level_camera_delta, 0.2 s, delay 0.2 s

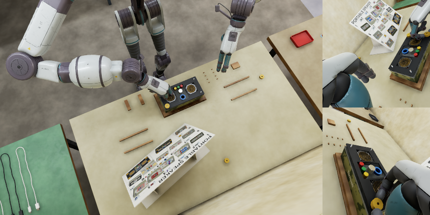R -16 1113 436, 5 100 -2, 93 -6 -36, 8, tips 23 37 133, 27 77 136, 9 55 90. L 287 993 587, 1 100 0, 19 0 98, 119, tips 21 14 152, 29 -129 154, 6 -130 155. Base. Camera 1185, -1 95 31, 100 1 0

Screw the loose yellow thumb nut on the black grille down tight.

R501500501500500500505t493498500i507503500m500500500 L500500500t500500500i500500500m500500500 B500500500
